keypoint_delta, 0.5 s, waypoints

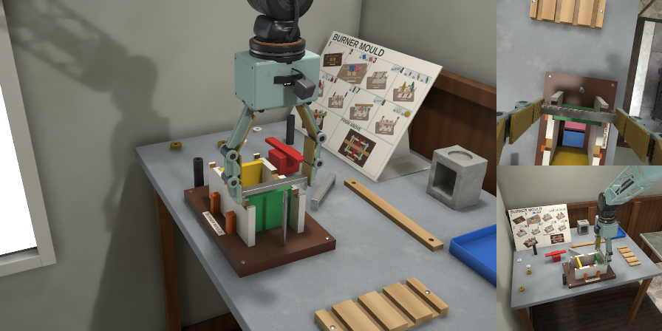R 48 441 794, 0 100 0, -90 0 -43, 135. Base. Camera 571, 0 45 89, 100 0 0

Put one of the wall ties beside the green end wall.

R501521500489501496510501506
